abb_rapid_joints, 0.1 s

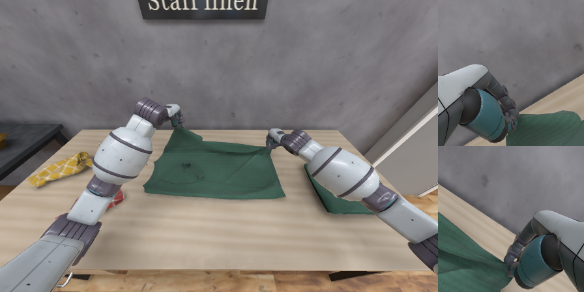R joints 57 49 -43 104 21 -57 47, 805 -289 885, 28 -1 -96, 96 1 28, 0, tips 20 56 149, 29 69 154, 5 67 152. L joints 57 30 -24 109 18 -78 30, 821 211 1014, 30 0 -95, -95 1 -30, 0, tips 22 -56 150, 31 -68 153, 6 -66 153. Torso joints 482. Base. Head 0 43. Camera 197 0 1451, 73 0 -68, 0 -100 0
T_ROB_R: MoveAbsJ [57.3,49.4,-43.2,104.3,21.2,-56.9,47.4], vmax, fine, tool0;
T_ROB_R: g_MoveTo 0.0;
T_ROB_R: Set_thumb [20.0,56.2,149.5];
T_ROB_R: Set_index [28.9,69.2,153.8];
T_ROB_R: Set_middle [5.3,67.1,152.5];
T_ROB_L: MoveAbsJ [57.3,29.8,-23.6,108.9,17.7,-78.0,29.8], vmax, fine, tool0;
T_ROB_L: g_MoveTo 0.0;
T_ROB_L: Set_thumb [21.8,-56.0,149.8];
T_ROB_L: Set_index [30.8,-67.5,153.2];
T_ROB_L: Set_middle [6.1,-66.2,152.7];
Set_torso [482.3];
Set_base [0.0,0.0,0.0];
Set_head [0.0,43.0];

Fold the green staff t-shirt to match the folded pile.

T_ROB_R: MoveAbsJ [57.0,49.5,-43.1,104.5,20.8,-56.5,47.6], vmax, fine, tool0;
T_ROB_R: Set_thumb [26.1,82.5,136.3];
T_ROB_R: Set_index [29.2,45.1,142.7];
T_ROB_R: Set_middle [6.4,58.1,148.2];
T_ROB_L: MoveAbsJ [57.0,29.8,-23.7,109.7,16.9,-78.4,30.3], vmax, fine, tool0;
T_ROB_L: Set_thumb [24.3,-67.5,144.9];
T_ROB_L: Set_index [29.7,-57.3,148.6];
T_ROB_L: Set_middle [6.4,-62.7,151.2];
Set_base [-0.2,0.0,0.0];
Set_head [0.0,42.9];
